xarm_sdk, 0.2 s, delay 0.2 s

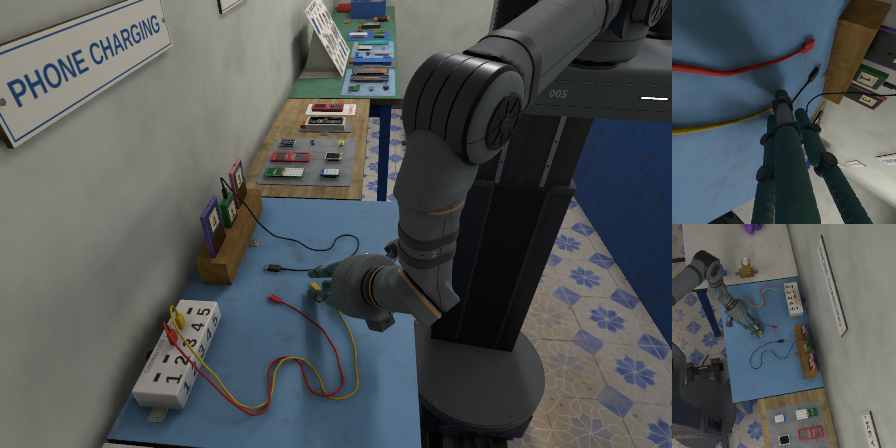R 316 -381 23, -49 -63 -59, 50 -77 40, 26. Base. Camera 837 -206 588, -77 -20 -61, -23 97 -3
arm.set_servo_cartesian([315.9, -381.1, 22.8, 146.0, 44.2, 8.1])
arm.set_gripper_position(174)
base.move(0.0, 0.0, 0.0)

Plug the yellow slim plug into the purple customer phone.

arm.set_servo_cartesian([314.9, -381.4, 18.7, 146.7, 43.8, 8.6])
arm.set_gripper_position(108)
base.move(-0.2, 0.0, 0.0)
